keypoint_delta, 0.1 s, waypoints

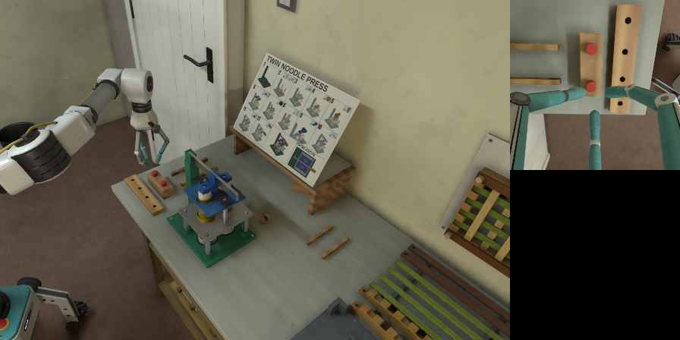R -330 815 1011, -2 100 -1, -98 -2 -19, 31, tips 0 -22 199, 19 11 199, -19 11 199. Base. Camera 929, 3 64 77, 100 -4 0

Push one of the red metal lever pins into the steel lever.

R504521503508499503499501502t500500500i500500500m500500500 B500500500
